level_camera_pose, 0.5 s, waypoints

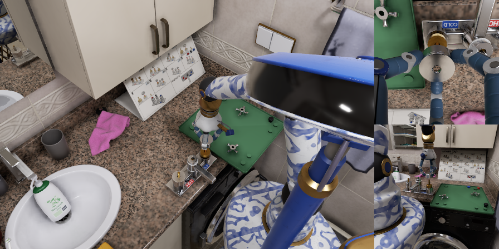R 81 932 701, 0 100 0, -95 0 -30, 42, tips 0 -28 146, 26 15 146, -25 15 146. Base. Camera 1071, 1 77 64, 100 -1 0
R520733425500600500405500470042t500500500i500500500m500500500 B500500500

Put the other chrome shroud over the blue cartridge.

R520736425500600500405500470027t500512496i484491494m516491494
